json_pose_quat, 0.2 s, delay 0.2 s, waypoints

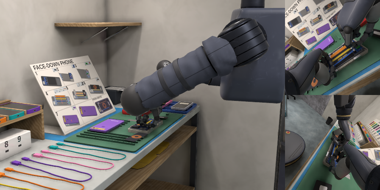R 406 -258 890, 1 7 -100, 14 99 7, 0, tips 17 40 106, 20 51 108, 7 44 68, -10 42 60, -22 40 55. L 421 -138 869, 3 -6 -100, -98 19 -4, 0, tips 17 -37 106, 19 -54 108, 7 -44 69, -10 -40 61, -21 -39 55. Base. Camera 54 1215 1291, 27 -94 -20, -96 -27 0
{"right": {"position": [0.406, -0.258, 0.890], "rotation": [0.003, 0.069, 0.997, 0.036], "gripper": 0.000, "thumb": [0.017, 0.040, 0.106], "index": [0.020, 0.051, 0.108], "middle": [0.007, 0.044, 0.068], "ring": [-0.010, 0.042, 0.060], "little": [-0.022, 0.040, 0.055]}, "left": {"position": [0.421, -0.138, 0.869], "rotation": [0.008, 0.635, -0.772, 0.035], "gripper": 0.000, "thumb": [0.017, -0.037, 0.106], "index": [0.019, -0.054, 0.108], "middle": [0.007, -0.044, 0.069], "ring": [-0.010, -0.040, 0.061], "little": [-0.021, -0.039, 0.055]}, "base": [0.000, 0.000, 0.000]}

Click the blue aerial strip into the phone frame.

{"right": {"rotation": [0.001, 0.072, 0.997, 0.036], "thumb": [0.018, 0.042, 0.105], "index": [0.020, 0.050, 0.107], "middle": [0.007, 0.044, 0.067], "little": [-0.021, 0.040, 0.054]}, "left": {"position": [0.420, -0.138, 0.871], "rotation": [0.008, 0.635, -0.772, 0.034], "thumb": [0.018, -0.040, 0.104], "index": [0.020, -0.051, 0.106], "middle": [0.007, -0.044, 0.066], "ring": [-0.010, -0.041, 0.060], "little": [-0.021, -0.040, 0.054]}, "base": [0.000, 0.000, 0.001]}
